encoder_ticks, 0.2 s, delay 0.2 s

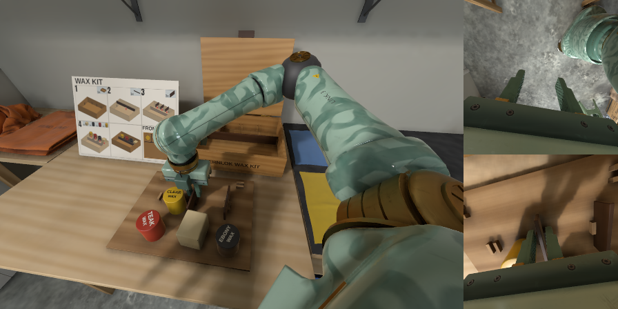R joints 123 43 -117 117 118 -89 152, 480 -200 39, 4 -7 -100, -81 -59 1, 18. L joints 156 58 -110 128 163 -115 35, 378 240 238, -1 0 -100, -94 -34 1, 54. Torso joints 194. Base. Head -46 40. Camera 192 -61 436, 53 -55 -64, -72 -70 0
3453,2536,721,3385,3390,1038,3772,18,3823,2707,798,3501,3908,735,2444,54,194,0,0,2048,1525,2504

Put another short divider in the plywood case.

3452,2534,721,3382,3392,1038,3772,0,3823,2707,798,3501,3908,735,2444,54,194,0,0,2048,1525,2505
